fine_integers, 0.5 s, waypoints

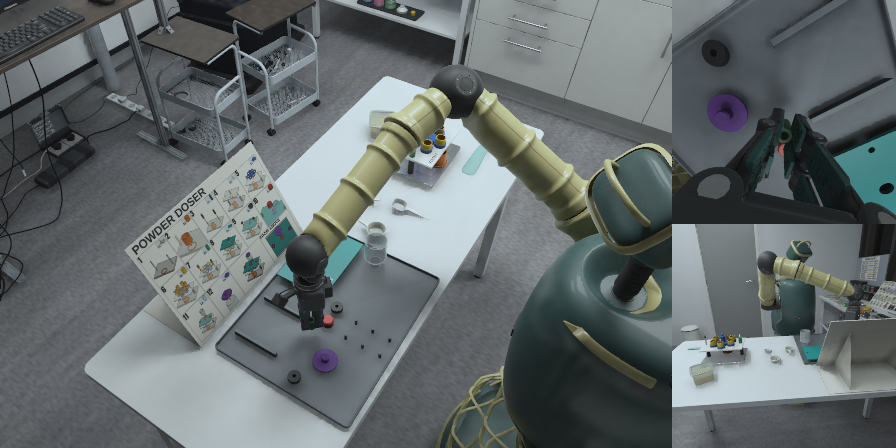R 602 244 67, 0 1 -100, 72 -70 0, 12. Base. Camera 160 798 1185, 37 -55 -75, -84 -55 -1
60221,24448,6654,-28899,-12190,-86,1204,0,0,0

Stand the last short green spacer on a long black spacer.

61933,7471,12832,-28943,-12219,-39,751,-16,8,3
